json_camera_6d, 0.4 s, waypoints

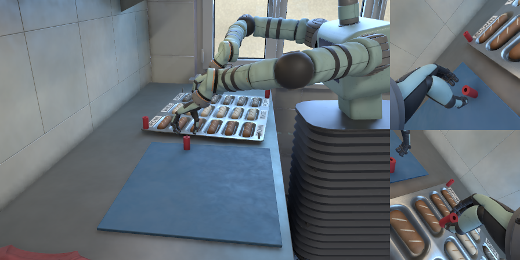R 29 -127 1315, 1 92 39, -100 -1 4, 18, tips 13 23 105, 17 55 105, 3 52 105. L -28 2 1120, 1 92 40, 99 6 -16, 40, tips 13 -13 104, 18 -65 105, 3 -66 106. Base. Camera 1270, -1 -92 -39
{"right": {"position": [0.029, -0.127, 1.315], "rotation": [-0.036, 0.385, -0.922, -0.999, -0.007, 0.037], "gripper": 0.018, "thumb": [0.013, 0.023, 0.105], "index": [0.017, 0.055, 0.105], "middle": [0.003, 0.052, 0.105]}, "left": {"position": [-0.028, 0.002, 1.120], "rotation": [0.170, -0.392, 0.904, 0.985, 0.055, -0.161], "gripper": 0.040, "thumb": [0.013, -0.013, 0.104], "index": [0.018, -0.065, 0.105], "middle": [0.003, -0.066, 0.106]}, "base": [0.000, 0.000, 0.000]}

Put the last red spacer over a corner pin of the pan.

{"right": {"position": [0.029, -0.127, 1.314], "rotation": [-0.036, 0.379, -0.924, -0.999, -0.008, 0.036], "gripper": 0.003, "thumb": [0.013, 0.025, 0.104], "index": [0.017, 0.054, 0.105], "middle": [0.003, 0.050, 0.105]}, "left": {"position": [-0.030, 0.005, 1.125], "rotation": [0.170, -0.394, 0.903, 0.985, 0.055, -0.162], "gripper": 0.037, "thumb": [0.013, -0.016, 0.104], "index": [0.018, -0.064, 0.105], "middle": [0.003, -0.064, 0.106]}, "base": [0.000, 0.000, 0.000]}
